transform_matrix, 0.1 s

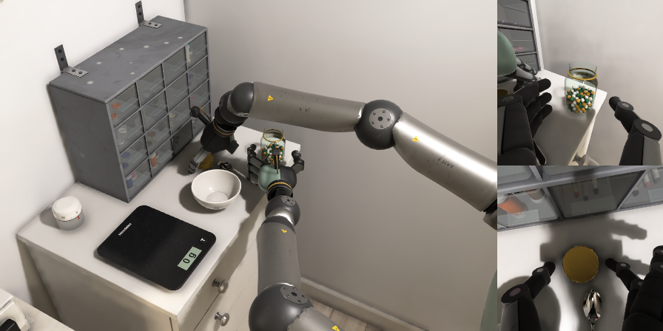R 844 -298 18, 45 -5 -89, -9 -100 1, 78, tips 0 -49 145, 23 103 129, 0 47 147, -23 103 129. L 665 -354 57, 50 -86 -13, -86 -50 1, 90, tips 0 55 145, 23 -52 146, 0 -52 146, -23 -52 146. Camera 280 513 845, 35 -67 -65, -88 -47 0
right matrix: 0.887 -0.090 0.452 0.844 -0.077 -0.996 -0.047 -0.298 0.455 0.007 -0.891 0.018; gripper: 0.078; thumb: 0.000 -0.049 0.145; index: 0.023 0.103 0.129; middle: 0.000 0.047 0.147; ring: -0.023 0.103 0.129
left matrix: 0.073 -0.864 0.497 0.665 -0.110 -0.503 -0.857 -0.354 0.991 0.008 -0.132 0.057; gripper: 0.090; thumb: 0.000 0.055 0.145; index: 0.023 -0.052 0.146; middle: 0.000 -0.052 0.146; ring: -0.023 -0.052 0.146

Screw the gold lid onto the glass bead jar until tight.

right matrix: 0.887 -0.090 0.452 0.844 -0.077 -0.996 -0.048 -0.298 0.455 0.007 -0.891 0.018; index: 0.023 0.102 0.129; ring: -0.023 0.102 0.129
left matrix: 0.073 -0.863 0.500 0.681 -0.110 -0.506 -0.856 -0.377 0.991 0.007 -0.132 0.051; gripper: 0.088; thumb: 0.000 0.054 0.145; index: 0.023 -0.051 0.146; middle: 0.000 -0.051 0.146; ring: -0.023 -0.051 0.146
